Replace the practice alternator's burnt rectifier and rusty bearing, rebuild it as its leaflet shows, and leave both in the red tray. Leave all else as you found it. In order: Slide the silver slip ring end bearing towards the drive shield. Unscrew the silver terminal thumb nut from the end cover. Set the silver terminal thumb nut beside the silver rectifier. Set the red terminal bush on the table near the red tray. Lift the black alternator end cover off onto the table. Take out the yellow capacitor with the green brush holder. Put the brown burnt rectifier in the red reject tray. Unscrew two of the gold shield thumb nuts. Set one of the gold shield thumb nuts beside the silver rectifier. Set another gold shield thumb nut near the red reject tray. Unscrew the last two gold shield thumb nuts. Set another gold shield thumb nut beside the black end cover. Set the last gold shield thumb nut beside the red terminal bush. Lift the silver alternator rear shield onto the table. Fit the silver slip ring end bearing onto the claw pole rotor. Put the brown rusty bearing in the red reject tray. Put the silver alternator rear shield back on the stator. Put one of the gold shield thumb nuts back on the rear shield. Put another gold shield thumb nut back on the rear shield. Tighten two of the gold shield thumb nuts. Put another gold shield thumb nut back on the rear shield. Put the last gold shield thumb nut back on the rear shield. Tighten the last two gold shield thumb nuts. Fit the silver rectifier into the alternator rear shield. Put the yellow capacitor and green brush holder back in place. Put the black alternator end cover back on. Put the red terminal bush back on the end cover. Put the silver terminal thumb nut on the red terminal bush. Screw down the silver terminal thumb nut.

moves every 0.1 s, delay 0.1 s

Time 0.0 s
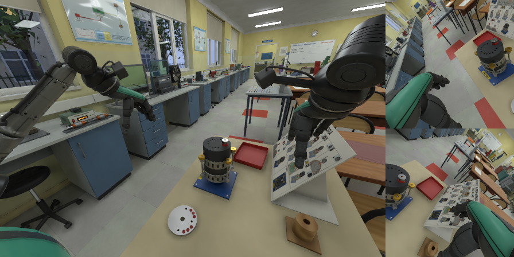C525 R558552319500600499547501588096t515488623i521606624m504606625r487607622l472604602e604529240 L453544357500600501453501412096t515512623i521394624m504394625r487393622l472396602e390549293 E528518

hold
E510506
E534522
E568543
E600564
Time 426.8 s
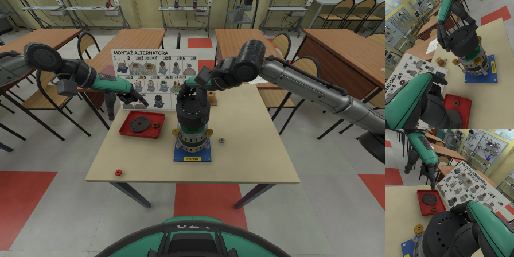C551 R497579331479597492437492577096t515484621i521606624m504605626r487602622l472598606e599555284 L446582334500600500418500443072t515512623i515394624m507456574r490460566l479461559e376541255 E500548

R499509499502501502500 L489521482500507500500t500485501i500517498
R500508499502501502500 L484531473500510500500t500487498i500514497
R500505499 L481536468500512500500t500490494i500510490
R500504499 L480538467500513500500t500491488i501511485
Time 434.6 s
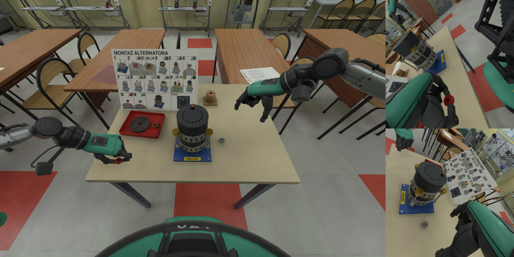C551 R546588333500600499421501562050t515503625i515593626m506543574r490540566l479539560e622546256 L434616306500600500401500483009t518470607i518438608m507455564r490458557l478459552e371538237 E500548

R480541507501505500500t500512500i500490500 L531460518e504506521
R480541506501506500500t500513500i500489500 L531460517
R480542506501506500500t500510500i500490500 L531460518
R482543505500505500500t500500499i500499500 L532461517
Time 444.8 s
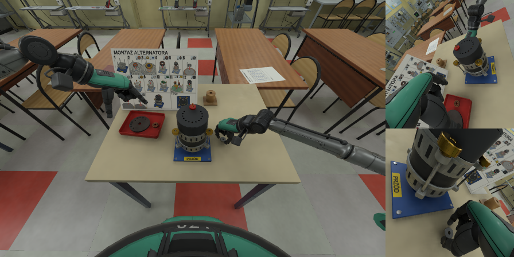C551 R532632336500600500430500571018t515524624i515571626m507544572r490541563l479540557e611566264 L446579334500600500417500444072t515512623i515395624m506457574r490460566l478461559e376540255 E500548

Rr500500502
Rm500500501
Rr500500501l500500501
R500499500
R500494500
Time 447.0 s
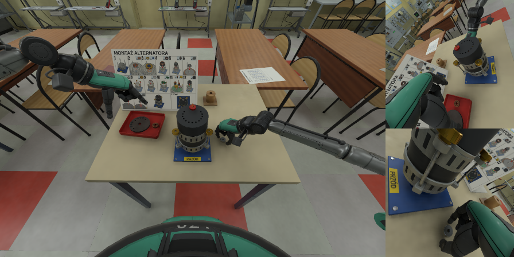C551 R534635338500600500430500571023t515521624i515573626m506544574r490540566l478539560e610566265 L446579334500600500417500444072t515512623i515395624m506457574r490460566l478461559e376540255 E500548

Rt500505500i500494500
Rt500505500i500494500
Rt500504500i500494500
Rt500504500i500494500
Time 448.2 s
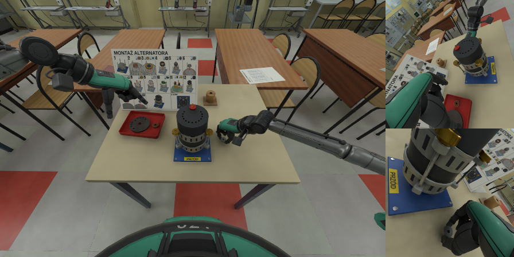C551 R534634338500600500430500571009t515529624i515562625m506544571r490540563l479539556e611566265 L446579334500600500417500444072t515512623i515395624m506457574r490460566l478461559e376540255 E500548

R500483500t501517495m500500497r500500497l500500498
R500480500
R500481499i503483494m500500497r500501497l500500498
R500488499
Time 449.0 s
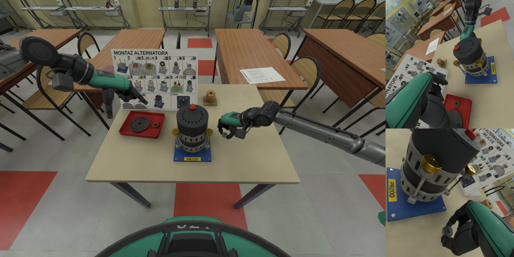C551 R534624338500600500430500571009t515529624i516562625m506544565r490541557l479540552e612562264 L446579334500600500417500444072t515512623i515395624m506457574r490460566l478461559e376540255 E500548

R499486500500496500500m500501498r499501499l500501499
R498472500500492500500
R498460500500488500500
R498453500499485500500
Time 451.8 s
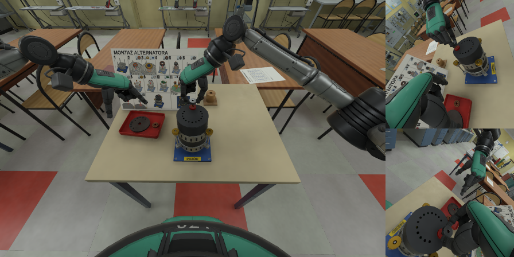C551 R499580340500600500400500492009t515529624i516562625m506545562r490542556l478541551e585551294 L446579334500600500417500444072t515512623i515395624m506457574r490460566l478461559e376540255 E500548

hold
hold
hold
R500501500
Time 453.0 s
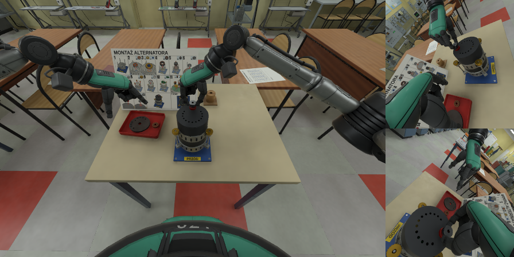C551 R499582340500600500401500514009t515529624i516562625m506545562r490542556l478542551e588552292 L446579334500600500417500444072t515512623i515395624m506457574r490460566l478461559e376540255 E500548

R501500501500527500500e512496494
R501500500500529500500
R501500500500531500500
R501500500500531500500
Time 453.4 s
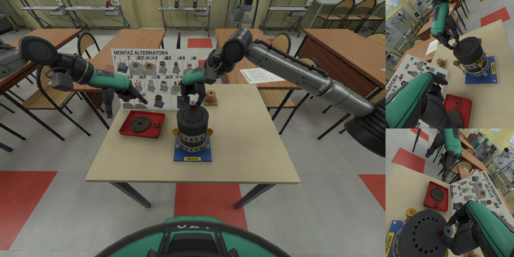C551 R499582341500600500415500553009t516529624i516562625m506545562r490543556l478542551e593551290 L446579334500600500417500444072t515512623i515395624m506457574r490460566l478461559e376540255 E500548

R501500500500531500500
R501500500500530500500
R501500500500529500500
R501500500500527500500
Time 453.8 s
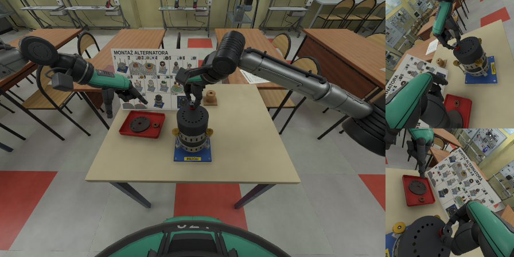C551 R499582341500600500447500585009t516529624i516562625m506545562r490543556l478542551e592551291 L446579334500600500417500444072t515512623i515395624m506457574r490460566l478461559e376540255 E500548

R501500500500524500500e488497507
R501500500500520500500
R501500500500516500500
R501498500500509499500
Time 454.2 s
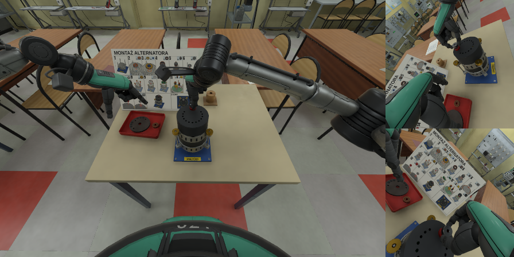C551 R499582341499600500478500598009t517529624i516562625m506545562r490543556l478542551e587551293 L446579334500600500417500444072t515512623i515395624m506457574r490460566l478461559e376540255 E500548

R501496500500503499500
R501496500
hold
Rt500517495
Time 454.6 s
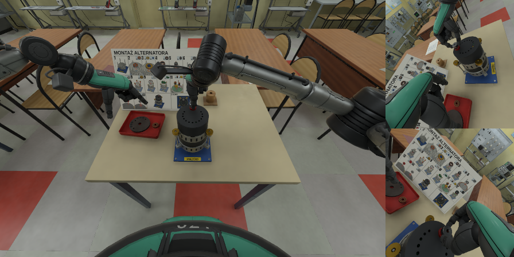C551 R499582341500600500483500599009t517529624i516562625m506545562r490543556l478542551e585551294 L446579334500600500417500444072t515512623i515395624m506457574r490460566l478461559e376540255 E500548

hold
Rt500513496i502487496
Rt500504499i501496499
Rt500499500i500501500
Rt500499500i500501500
Rt500499500i499502500
Rt500498500i499502500
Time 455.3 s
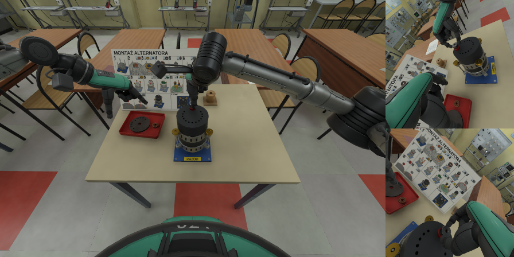C551 R499581341500600500483500599012t517527624i516564626m506545562r490543556l478542551e585550294 L446579334500600500417500444072t515512623i515395624m506457574r490460566l478461559e376540255 E500548

Rt500494500i500506500m500500502r500499501l500499501
Rt499494500i500507500r500498504l500500503
Rt499497500m500499507r500499503l500499504
Rt499499500m500500506r500499507l501498506
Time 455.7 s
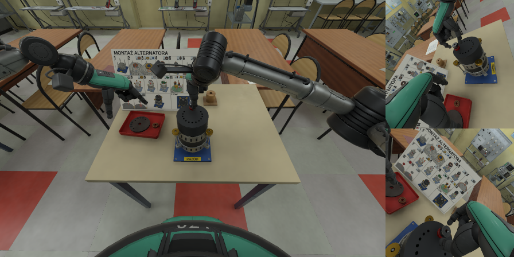C551 R499581341500600500483500599021t517522624i515570626m506545564r490541558l478542553e585550294 L446579334500600500417500444072t515512623i515395624m506457574r490460566l478461559e376540255 E500548

Rt499500500m500500506
R500501499m500499505l501499502
R500502498500499500500r500500502l501500502
R500502499500493500500m500499503r500500502
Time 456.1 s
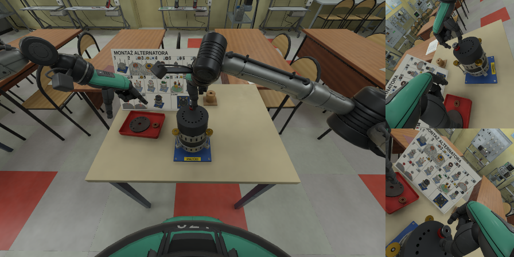C551 R499581341500600500483500599021t516522624i515572626m506544572r490541564l478539558e585550294 L446579334500600500417500444072t515512623i515395624m506457574r490460566l478461559e376540255 E500548

R500501500500485500500
R500500500500478500500
R501499499500474500500
R501499500500472500500
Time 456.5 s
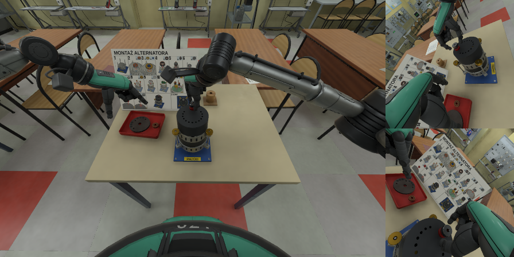C551 R499582341501600500459500591021t516522624i515572626m506543574r490541566l479540559e588551292 L446579334500600500417500444072t515512623i515395624m506457574r490460566l478461559e376540255 E500548

R500500500500473501500
R500499500500476501500e508497496
R500499500500481500500
R500499501500489500500
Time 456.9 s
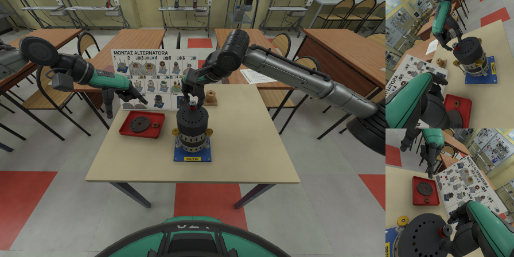C551 R499581341500600500428500569021t515522624i515572626m506543574r490541566l479540559e593550290 L446579334500600500417500444072t515512623i515395624m506457574r490460566l478461559e376540255 E500548

hold
hold
hold
hold
R498501491
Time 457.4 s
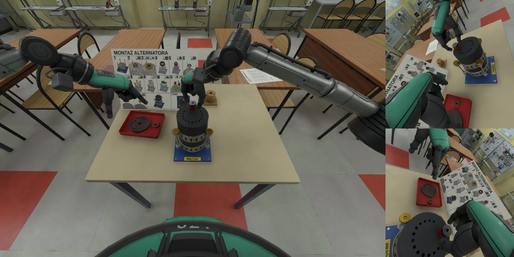C551 R499581341500600500424500565021t515522624i515572626m506543574r490541566l479540559e593550290 L446579334500600500417500444072t515512623i515395624m506457574r490460566l478461559e376540255 E500548

R496501484
R502500485
R509500491
R509500499
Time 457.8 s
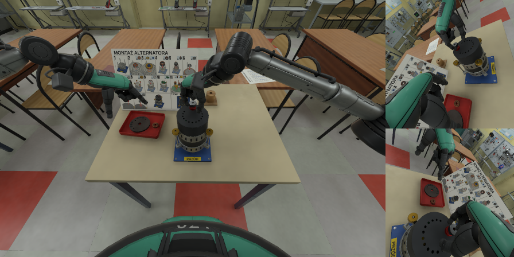C551 R500582336500600500424500565021t515522624i515572626m506543574r490541566l479540559e595550289 L446579334500600500417500444072t515512623i515395624m506457574r490460566l478461559e376540255 E500548

R505500506
R505500509i499496499
R507500509i498495499
R510500509
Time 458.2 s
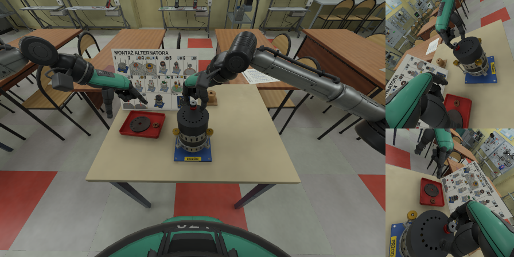C551 R501582337500600500423500564023t515522624i516576626m506543574r490541566l479540559e597551288 L446579334500600500417500444072t515512623i515395624m506457574r490460566l478461559e376540255 E500548

R511500507i499492499
R512500503i500490498
R512500499i501488498
R510500494i501488498
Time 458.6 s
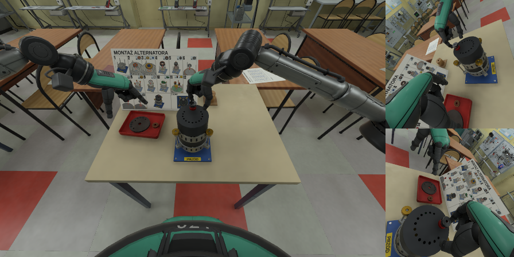C551 R505582339500600500424500565023t515522624i514576625m506543574r490541566l479540559e598550286 L446579334500600499417500444072t515512623i515395624m506457574r490460566l478461559e376540255 E500548

R507500492i502489499
R505500503i501491499
R501499515i501494499
R481499510i500501500
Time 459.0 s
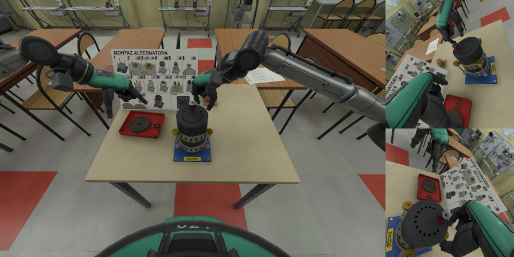C551 R508582340500600500424500565018t515522624i515565624m506543574r490541566l479540559e600550285 L446579334500600500417500444072t515512623i515395624m506457574r490460566l478461559e376540256 E500548

R463500496i500505501
R477501483i500507501e491499507
R500500477i500504501
R510499488
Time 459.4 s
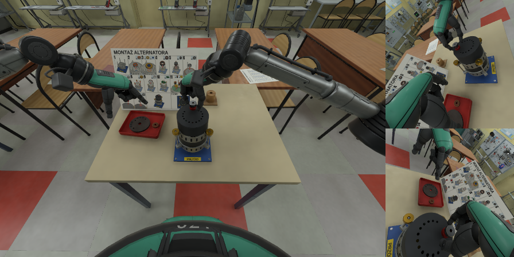C551 R500582337500600500424500565020t515522624i515570625m506543574r490541566l479540559e594550289 L446579334500600499417500444072t515512623i515395624m506457574r490460566l478461559e376540255 E500548

R508499501
R506500508i500495499
R506500509i500493499
R509500509i499492499
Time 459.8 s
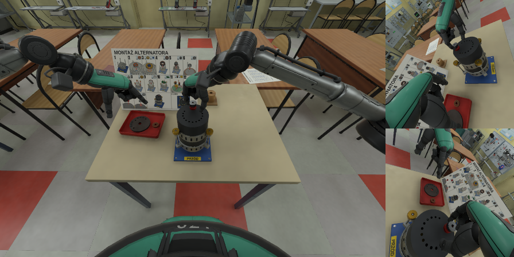C551 R501582337500600500423500564023t515522624i516577626m506543574r490541566l479540559e597550288 L446579334500600500417500444072t515512623i515395624m506457574r490460566l478461559e376540255 E500548

R511500507i499491499
R513500503i499490499
R513500499i500488498
R510500494i501487498
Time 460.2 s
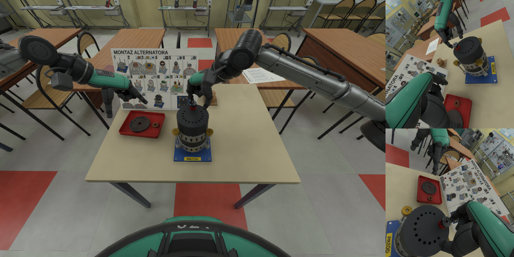C551 R505582339500600500424500565023t515522624i514576626m506543574r490541566l479540559e598550286 L446579334500600499417500444072t515512623i515395624m506457574r490460566l478461559e376540255 E500548

R507500493i502488498
R505499504
R501499515
R481500510i500502501
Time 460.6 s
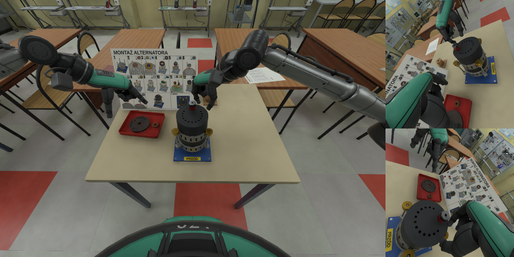C551 R508581341500600500424500565017t515522624i515565624m506543574r490541566l479540559e600550285 L446579334500600500417500444072t515512623i515395624m506457574r490460566l478461559e376540256 E500548

R464500495i500506501
R477500483i500507501
R500500477
R510500488
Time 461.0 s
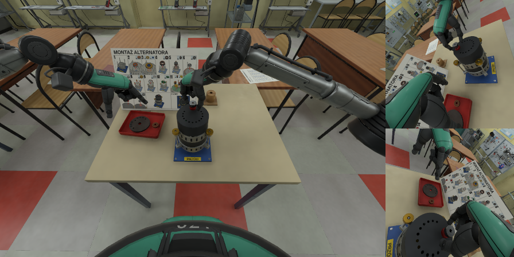C551 R499582337500600500424500565020t515522624i516570625m506543574r490541566l479540559e594551289 L446579334500600499417500444072t515512623i515395624m506457574r490460566l478461559e376540255 E500548

R508499501i499500500
R505500508i499495500e501496500
R506500509
R509500509i499492499
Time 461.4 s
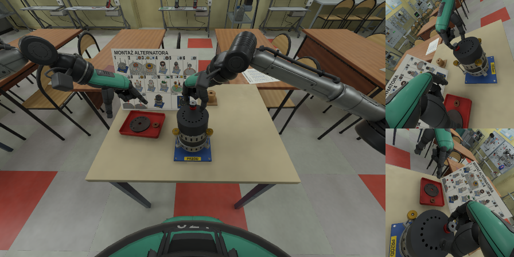C551 R501582337500600500423500564023t515522624i516577626m506543574r490541566l479540559e596551288 L446579334500600500417500444072t515512623i515395624m506457574r490460566l478461559e376540255 E500548

R511501507i499491499
R512500503i500489499
R512500499i501488498
R510500494i502488498
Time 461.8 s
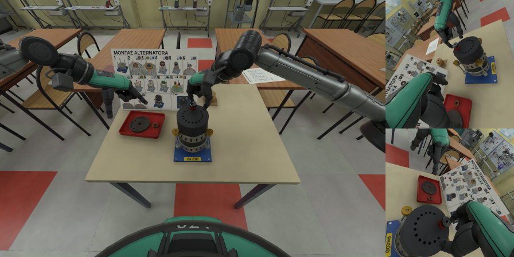C551 R505582339500600500424500565023t515522624i513576626m506543574r490541566l479540559e598550286 L446579334500600499417500444072t515512623i515395624m506457574r490460566l478461559e376540255 E500548

R507500492i502488498
R505499503
R501499515
R481500510i500502501
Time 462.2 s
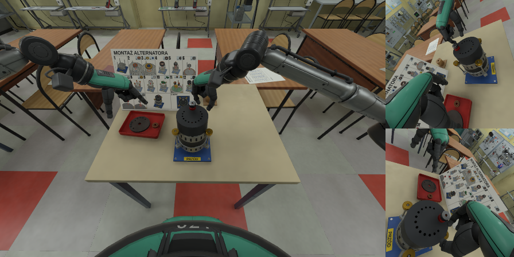C551 R508582340500600500424500565017t515522624i515565624m506543574r490541566l479540559e600550285 L446579334500600500417500444072t515512623i515395624m506457574r490460566l478461559e376540256 E500548

R464500496i500506501
R477500484i500507501
R500500477i500504500
R510499487i500502500
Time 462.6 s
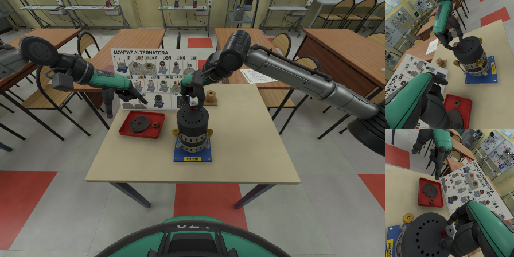C551 R499582337500600500424500565020t515522624i516570625m506543574r490541566l479540559e594551289 L446579334500600499417500444072t515512623i515395624m506457574r490460566l478461559e376540255 E500548

R507499501
R505500508i500495500
R506500509i499493499
R509500509i498492499
